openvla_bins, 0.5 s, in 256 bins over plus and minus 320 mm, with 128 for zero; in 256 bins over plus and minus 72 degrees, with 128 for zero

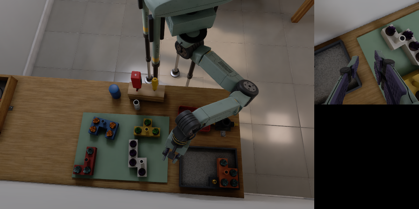R 57 227 911, -20 66 72, -88 -45 16, 33. Base. Camera 1085, 1 -34 -94

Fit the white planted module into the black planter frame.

87 131 137 128 138 155 72 128 128 128
